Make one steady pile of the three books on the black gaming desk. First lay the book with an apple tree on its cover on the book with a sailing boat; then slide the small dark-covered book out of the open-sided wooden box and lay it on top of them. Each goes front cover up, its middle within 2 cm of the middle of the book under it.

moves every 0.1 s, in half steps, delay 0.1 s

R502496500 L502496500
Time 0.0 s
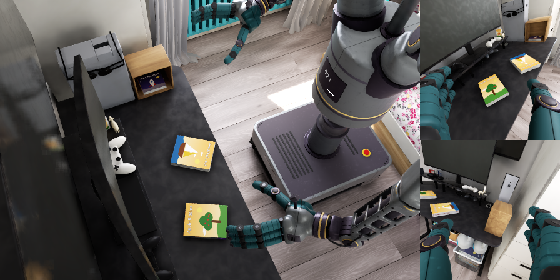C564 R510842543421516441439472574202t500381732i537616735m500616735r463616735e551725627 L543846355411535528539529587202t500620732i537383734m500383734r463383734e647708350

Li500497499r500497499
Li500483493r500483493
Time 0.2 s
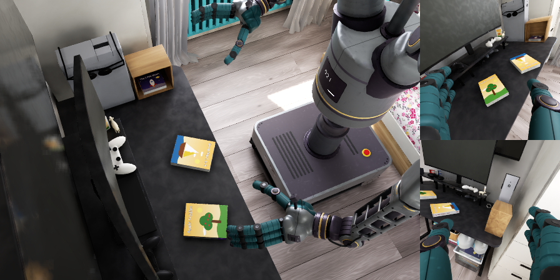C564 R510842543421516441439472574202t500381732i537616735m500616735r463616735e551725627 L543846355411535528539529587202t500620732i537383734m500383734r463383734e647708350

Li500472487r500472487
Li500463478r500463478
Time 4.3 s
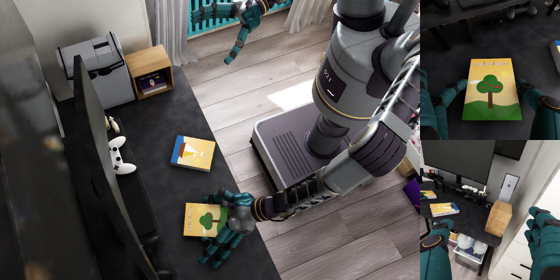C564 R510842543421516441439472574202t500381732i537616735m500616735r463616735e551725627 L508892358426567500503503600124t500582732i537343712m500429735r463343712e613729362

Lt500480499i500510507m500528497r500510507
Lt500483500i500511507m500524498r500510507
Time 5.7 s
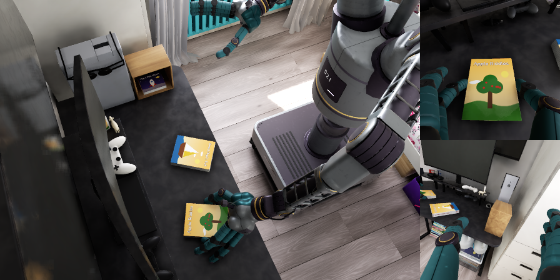C564 R510842543421516441439472574200t500427746i537655713m500655713r463655713e551725627 L509892357426568498503506600124t500581732i537376732m500429735r463362725e611728363

Rt500523500i500507494m500507494r500507494 Lt500476499i500499500m500535495r500511506
Rt500524499 Lr500511506
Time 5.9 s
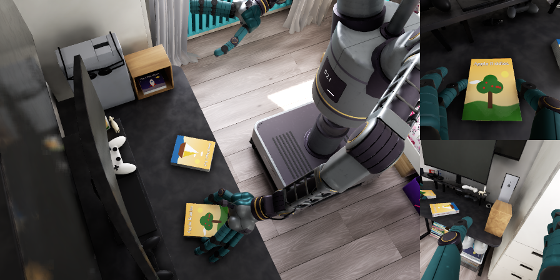C564 R510842543421516441439472574192t500442747i537662708m500662708r463662708e551725627 L509892357426568498503506600123t500581732i537374731m500429735r463363726e611727363

Rt500524497 Li500501501r500511506
R504496498t500524496
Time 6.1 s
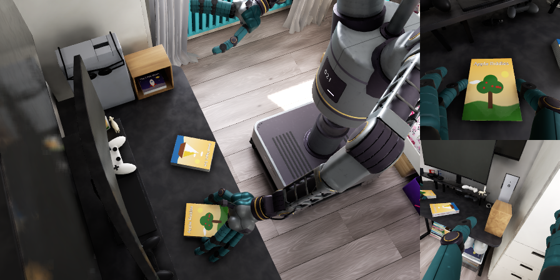C564 R510842543421516441439472574182t500453746i537663707m500663707r463663707e551725627 L509891357426568498503506600123t500581732i537374731m500429735r463363726e611727363

R504494498t500523496
Rt500523494
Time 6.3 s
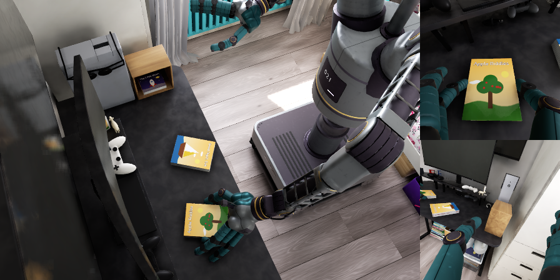C564 R510842543421516441439472574169t500467744i537664707m500664707r463664707e551725627 L509891357426568498503506600123t500581732i537375732m500429735r463364726e611727363

Rt500524493
Rt500524491
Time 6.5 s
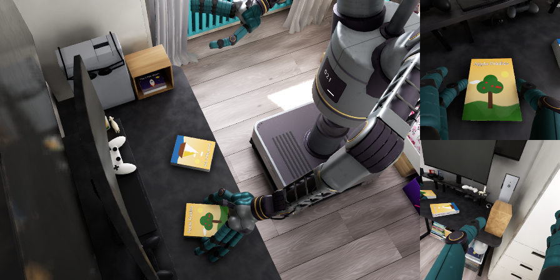C564 R510842543421517441439472574152t500484740i537664706m500664706r463664706e551725627 L509891357426568498503506600123t500581732i537375732m500429735r463364727e611727363

Rt500523490
Rt500522489 L502490506
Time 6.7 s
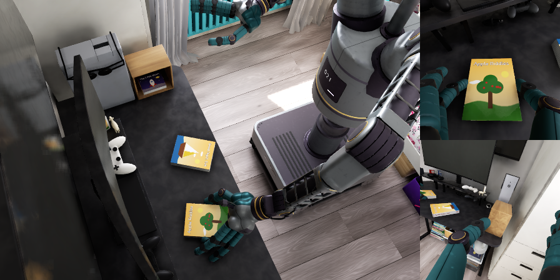C564 R510842543421517441439472574141t500494736i537664706m500664706r463664706e551725627 L509891357426568498503506600123t500581732i537375732m500429735r463364727e611727363

Rt500518489 L502470506
Rt500514490 L502448506
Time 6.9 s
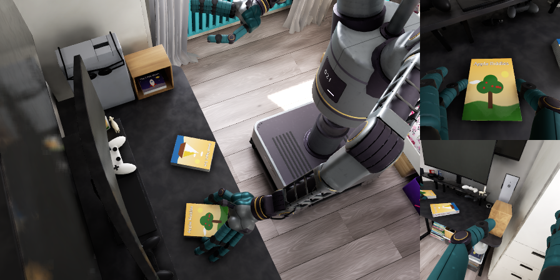C564 R510842543421517441439472574126t500509728i537664706m500664706r463664706e551725627 L509890358426568499503505600123t500581732i537375732m500429735r463371730e612725363

Rt500511491 L500428506t500475499i500501500r500505502
Rt500509491 L496426524e507446509
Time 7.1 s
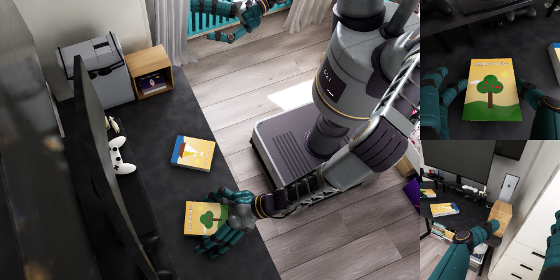C564 R510842543421516441439472574120t500515724i537664706m500664706r463664706e551725627 L509885359426568499503504600123t500581732i537375732m500429735r463373731e614720363

Rt500508492 L490444551502504500500e488456521
Rt500507492 L484470579502506500500e468476532
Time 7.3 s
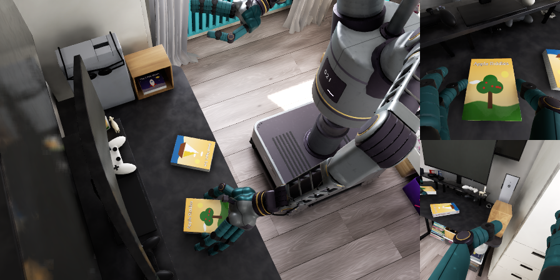C564 R510842543421516441439472574115t500520719i537664706m500664706r463664706e551725627 L508878362426568500503503600123t500581732i537376732m500429734r463375732e613714365

Rt500506492 L481490595500506500500
R502496500t500505492 L479496605500508502500
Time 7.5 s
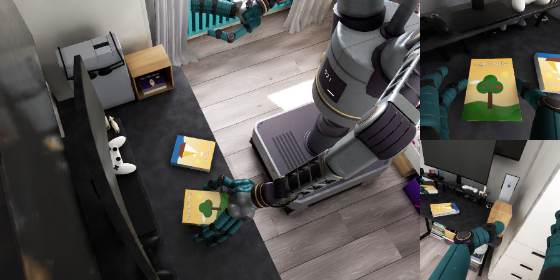C564 R510842543421516441439472574110t500525713i537664706m500664706r463664706e551725627 L506876373426568502506503600123t500581732i537376732m500429734r463376732e608712370

Rt500505492 L478498607
Rt500505491 L481500605500506500500e444504550
